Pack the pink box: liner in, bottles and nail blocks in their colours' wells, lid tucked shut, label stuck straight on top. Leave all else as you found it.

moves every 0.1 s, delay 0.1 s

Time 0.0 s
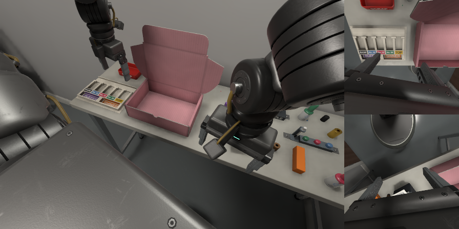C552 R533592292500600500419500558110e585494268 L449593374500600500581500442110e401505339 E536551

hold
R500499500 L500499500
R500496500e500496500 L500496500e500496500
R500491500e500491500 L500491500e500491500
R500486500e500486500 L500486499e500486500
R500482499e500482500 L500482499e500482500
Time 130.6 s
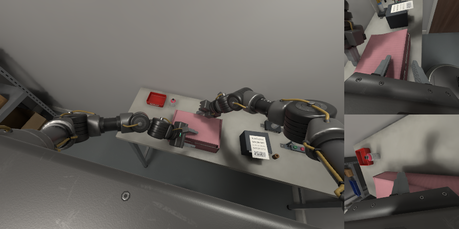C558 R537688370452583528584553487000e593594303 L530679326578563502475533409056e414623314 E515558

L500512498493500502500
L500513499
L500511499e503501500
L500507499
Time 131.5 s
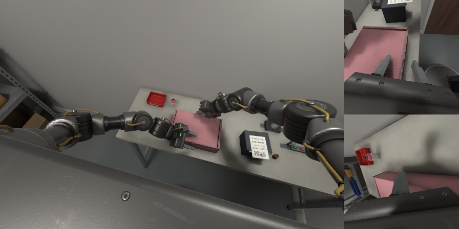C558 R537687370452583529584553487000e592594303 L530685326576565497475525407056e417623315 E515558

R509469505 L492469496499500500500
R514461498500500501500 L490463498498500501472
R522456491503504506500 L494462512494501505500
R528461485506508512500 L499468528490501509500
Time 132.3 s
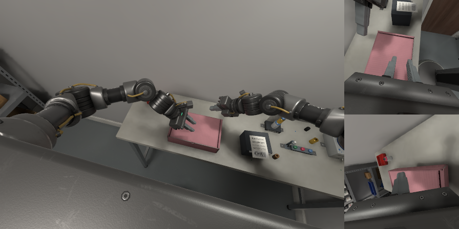C558 R553666362443570544570569482000e626588286 L528664339565575488473508404028e424606332 E515558

R536501442507518518500 L504492529499498514500
R533497441506518517500 L501495518500498510500
R533494440505519516500 L500497510
R534492441505519515500
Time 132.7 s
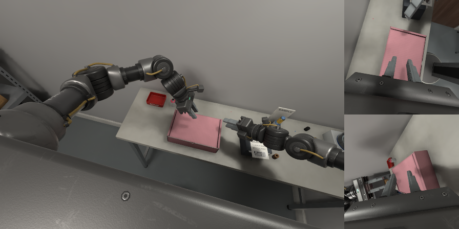C558 R568666341442551563547585475030e642596257 L530661352550586486474500403028e439595340 E515558

R537490442505519514500
R539489442506519514500e512495438
R541489443506520513500e508493445
R542491445507520512500
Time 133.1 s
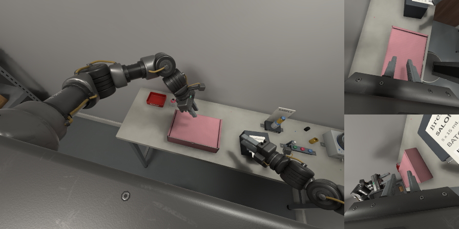C558 R582662319452537580523593471030e649596230 L530660353548586487475499403028e440594341 E515558

R540493451507519511500
R534494459507516509500
R525496470505512506500
R517498480503508504500
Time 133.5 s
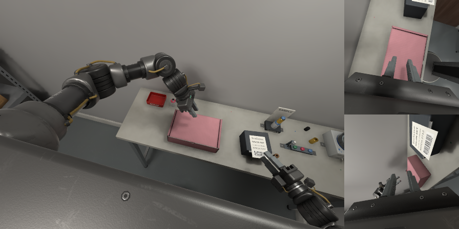C558 R597659300468523592503597476030e650594214 L530660353548586487475500403028e440594341 E515558

R509500491502504502500
hold
hold
hold
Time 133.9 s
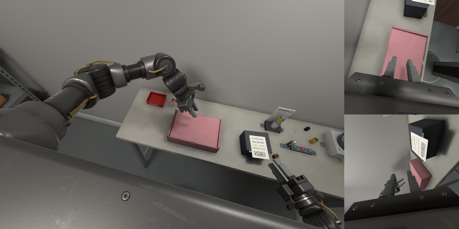C558 R602658295474519595497598479030e650594210 L530660353548586487475500403028e440594341 E515558

R499509501
R499519503
R499533506
R500541508
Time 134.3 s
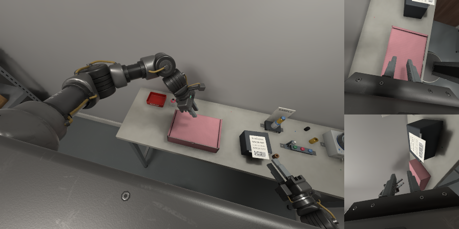C558 R601662295474519595497598479030e648597211 L530660353548586487475500403028e440594341 E515558

R500541511
R501534514e484526515
R502523518
R503515521
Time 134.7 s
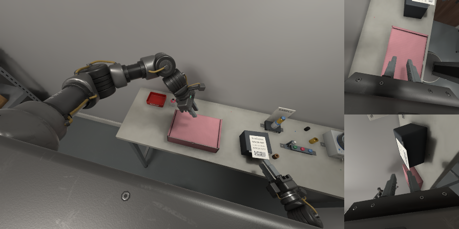C558 R601676299474519595497598480030e642608215 L530660353548586487475500403028e440594341 E515558

R503510521
R502507518
R501504511
hold
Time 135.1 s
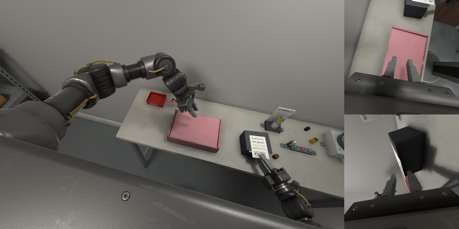C558 R603681308474519595497598480030e638613220 L530660353548586487475500403028e440594341 E515558

hold
R500499500500500500470
hold
hold
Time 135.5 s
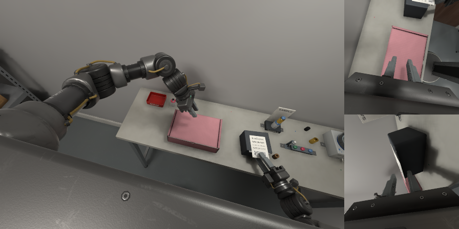C558 R603682308474519595497598479028e639613220 L530660353548586487475500403028e440594341 E515558

hold
hold
hold
hold
hold
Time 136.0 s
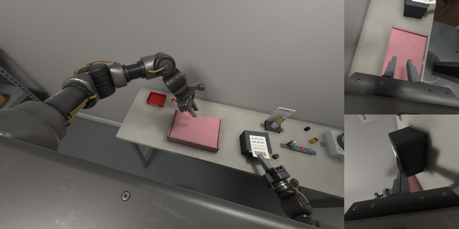C558 R603681308474519595497598480000e639613220 L530660353548586487475500403028e440594341 E515558

R500494500
R501486501
R501477501
R501473501
R500472500
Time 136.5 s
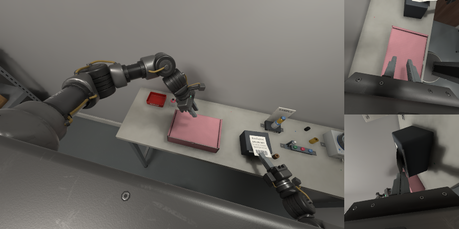C558 R603675309474519595497598479000e643607219 L530660353548586487475499403028e440594341 E515558

R500474500500500500500
R500483500
hold
hold
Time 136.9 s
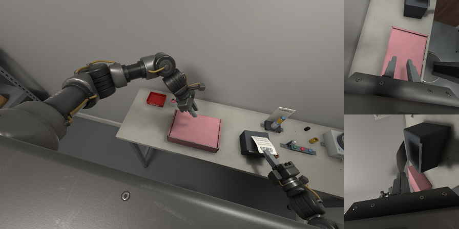C558 R603667309474520595497598479000e646602218 L530660353548586487475500403028e440594341 E515558

hold
R491499503
R481498507501500499500
R465494513502501498500e490515513 L499500500501500501500
